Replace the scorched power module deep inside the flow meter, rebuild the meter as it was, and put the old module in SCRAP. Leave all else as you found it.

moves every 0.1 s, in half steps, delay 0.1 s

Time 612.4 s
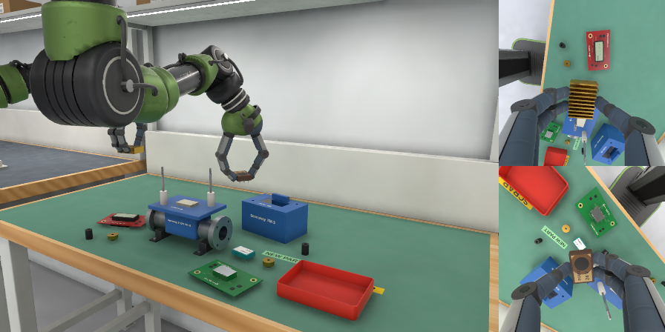C512 R500547454500600501403500474027t500478645i512522646m488522647e453498369 L423537498500600500538500593033t500526645i512476646m488476646e356498422

R580562431500546500500t500514496m500487496
R580564431498548498500
R580564431498548498500
R580564431500548498500
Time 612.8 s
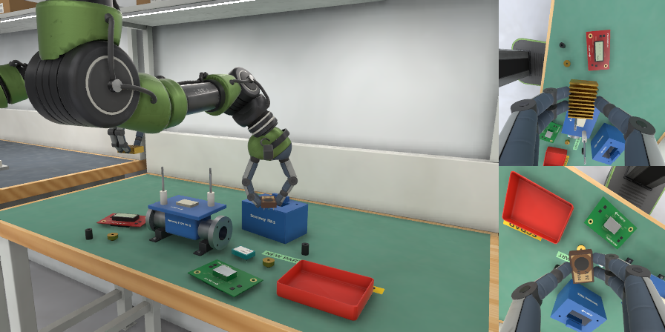C512 R514558442500600500400500503027t500478645i512522646m488522647e451498368 L423537498500600500538500593033t500526645i512476646m488476646e356498422

R582562431500546498500
R580562431500546498500
R580560433498546498500
R576558436498544498500
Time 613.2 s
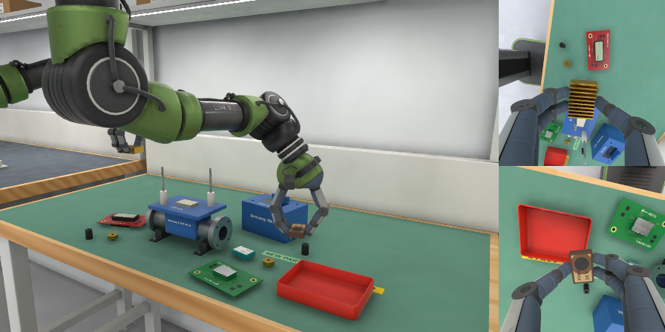C512 R529569430500600501405500531027t500478645i512522646m488522647e453498372 L423537498500600500538500593033t500526645i512476646m488476646e356498422

R565548445500538498500
R547538457500528500500
R527522473500518500500
hold
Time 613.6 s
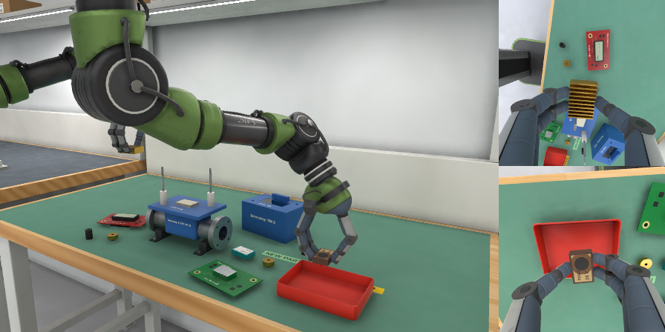C512 R540578421500600501414500551027t500478645i512522646m488522647e459498378 L423537498500600500538500593033t500526645i512476646m488476646e356498422

hold
hold
hold
hold
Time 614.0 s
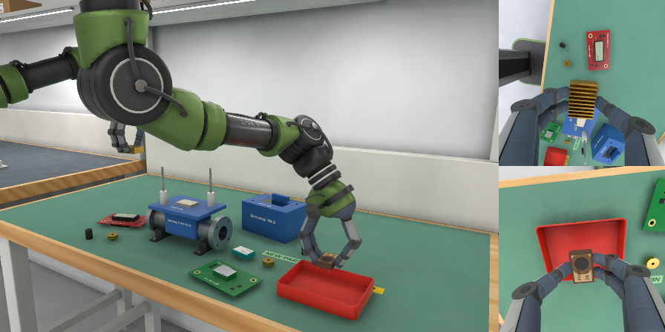C512 R540579420500600500415500553027t500478645i512522646m488522647e460498378 L423537498500600500538500593033t500526645i512476646m488476646e356498422

hold
R498498500
R498498502
hold
R498498500
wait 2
